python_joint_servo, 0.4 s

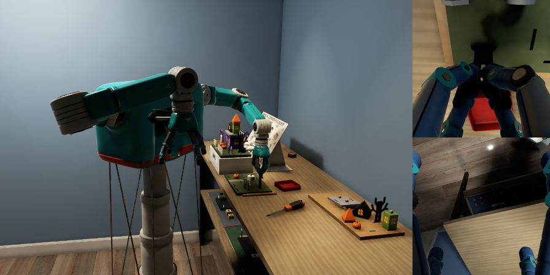R joints 72 75 -47 118 104 -103 -11, 380 -298 364, 0 1 -100, 30 96 1, 126, tips 0 -73 123, 72 0 123, 0 72 123, -72 0 123. L joints 4 83 -29 125 69 -72 39, 284 425 98, 2 -2 -100, -100 4 -2, 4, tips 0 9 123, 9 0 123, 0 -8 123, -8 0 122. Torso joints 556. Base. Camera 995 -1102 658, -54 81 -23, 83 56 0
right.servo_j([1.254, 1.304, -0.822, 2.067, 1.809, -1.802, -0.193])
right.gripper.move(0.126)
right.move_thumb(0.000, -0.073, 0.123)
right.move_index(0.072, 0.000, 0.123)
right.move_middle(0.000, 0.072, 0.123)
right.move_ring(-0.072, 0.000, 0.123)
left.servo_j([0.061, 1.446, -0.503, 2.184, 1.203, -1.261, 0.680])
left.gripper.move(0.004)
left.move_thumb(0.000, 0.009, 0.123)
left.move_index(0.009, 0.000, 0.123)
left.move_middle(0.000, -0.008, 0.123)
left.move_ring(-0.008, 0.000, 0.122)
torso.move(0.556)
base.move(0.000, 0.000, 0.000)

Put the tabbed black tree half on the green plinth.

left.servo_j([0.061, 1.444, -0.504, 2.182, 1.202, -1.261, 0.679])
left.gripper.move(0.011)
left.move_thumb(0.000, 0.014, 0.122)
left.move_index(0.013, 0.000, 0.123)
left.move_middle(0.000, -0.012, 0.123)
left.move_ring(-0.013, 0.000, 0.123)
